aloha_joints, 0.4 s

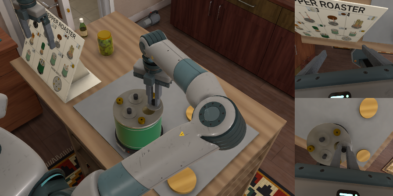R joints 129 38 -113 108 -61 84 56, 543 -196 248, 1 -1 -100, 10 -100 1, 16. L joints -28 136 37 101 129 -83 34, 542 360 298, 0 0 -100, 0 -100 0, 128. Torso joints 652. Base. Camera -57 -558 1056, 56 36 -75, 54 -84 -1
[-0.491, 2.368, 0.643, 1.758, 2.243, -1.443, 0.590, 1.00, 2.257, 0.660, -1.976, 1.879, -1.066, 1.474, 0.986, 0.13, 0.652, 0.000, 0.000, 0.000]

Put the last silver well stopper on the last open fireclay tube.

[-0.491, 2.367, 0.643, 1.759, 2.242, -1.443, 0.591, 1.00, 2.246, 0.641, -1.970, 1.924, -1.067, 1.436, 1.049, 0.10, 0.653, 0.000, 0.000, 0.000]
